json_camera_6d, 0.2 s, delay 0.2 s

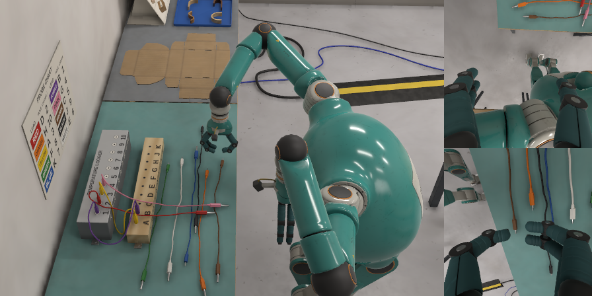R -12 12 1980, -3 78 63, -98 -14 13, 22, tips 0 -20 129, 12 19 130, -12 18 130. L 158 174 1418, 0 73 69, 4 -69 72, 126, tips 0 75 145, 12 -74 147, -12 -74 147. Base. Camera 1449, 0 -73 -69
{"right": {"position": [-0.012, 0.012, 1.980], "rotation": [-0.184, 0.615, -0.767, -0.983, -0.135, 0.127], "gripper": 0.022, "thumb": [0.000, -0.020, 0.129], "index": [0.012, 0.019, 0.130], "middle": [-0.012, 0.018, 0.130]}, "left": {"position": [0.158, 0.174, 1.418], "rotation": [-0.999, -0.027, 0.030, 0.040, -0.688, 0.724], "gripper": 0.126, "thumb": [0.000, 0.075, 0.145], "index": [0.012, -0.074, 0.147], "middle": [-0.012, -0.074, 0.147]}, "base": [0.000, 0.000, 0.000]}

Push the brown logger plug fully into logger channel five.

{"right": {"position": [-0.001, 0.027, 2.001], "rotation": [-0.174, 0.674, -0.717, -0.985, -0.119, 0.128], "gripper": 0.022, "thumb": [0.000, -0.021, 0.130], "index": [0.012, 0.019, 0.131], "middle": [-0.012, 0.018, 0.130]}, "left": {"position": [0.158, 0.174, 1.418], "rotation": [-0.999, -0.027, 0.030, 0.040, -0.689, 0.724], "gripper": 0.126, "thumb": [0.000, 0.075, 0.145], "index": [0.012, -0.074, 0.147], "middle": [-0.012, -0.074, 0.147]}, "base": [0.000, 0.000, 0.000]}
